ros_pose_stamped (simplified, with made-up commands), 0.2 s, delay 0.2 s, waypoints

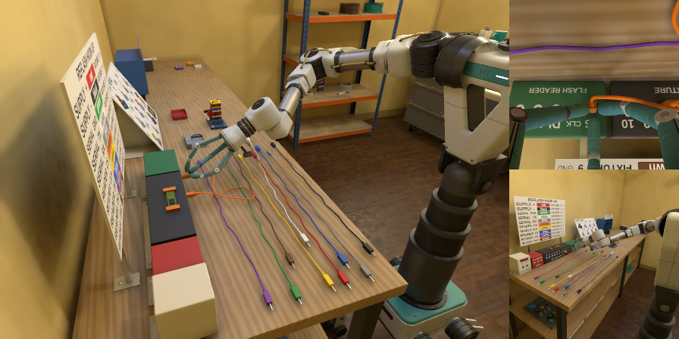R 753 -321 60, 83 0 -56, 28 86 42, 12, tips 0 -13 199, 11 6 199, -10 5 199. Base. Camera 836 504 567, -28 -80 -53, -94 33 0
pose: {position: {x: 0.7526, y: -0.3213, z: 0.0605}, orientation: {x: 0.231, y: 0.852, z: 0.121, w: 0.454}}
gripper: {position: 0.0115}
thumb: {thumb_x: 0.0000, thumb_y: -0.0130, thumb_z: 0.1988}
index: {index_x: 0.0107, index_y: 0.0059, index_z: 0.1988}
middle: {middle_x: -0.0099, middle_y: 0.0055, middle_z: 0.1990}
base: {forward: 0.0000, left: 0.0000, turn_left: 0.000}

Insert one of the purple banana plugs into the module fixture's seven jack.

pose: {position: {x: 0.7345, y: -0.2783, z: 0.0965}, orientation: {x: 0.195, y: 0.874, z: 0.133, w: 0.426}}
gripper: {position: 0.0207}
thumb: {thumb_x: 0.0000, thumb_y: -0.0162, thumb_z: 0.1995}
index: {index_x: 0.0144, index_y: 0.0078, index_z: 0.1990}
middle: {middle_x: -0.0137, middle_y: 0.0076, middle_z: 0.1991}
base: {forward: -0.0002, left: 0.0008, turn_left: -0.001}
